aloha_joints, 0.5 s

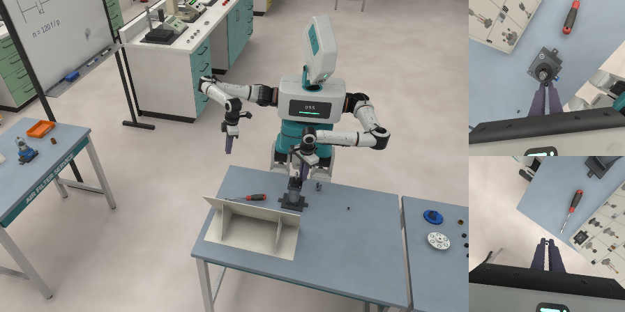R joints 142 71 -124 118 -77 100 -72, 375 -373 260, 6 -12 -99, 92 40 0, 9. L joints 93 15 -88 99 -86 93 35, 402 3 163, 0 0 -100, -76 -65 0, 9. Torso joints 365. Base. Camera 1636 -54 1348, -74 -17 -65, -20 98 -3
[1.629, 0.255, -1.533, 1.733, -1.509, 1.615, 0.613, 0.07, 2.471, 1.244, -2.158, 2.053, -1.342, 1.738, -1.250, 0.07, 0.365, 0.000, 0.000, 0.000]

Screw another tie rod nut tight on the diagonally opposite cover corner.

[1.613, 0.261, -1.516, 1.714, -1.522, 1.631, -0.242, 0.19, 2.470, 1.243, -2.158, 2.054, -1.342, 1.738, -1.249, 0.00, 0.365, 0.000, 0.000, 0.000]
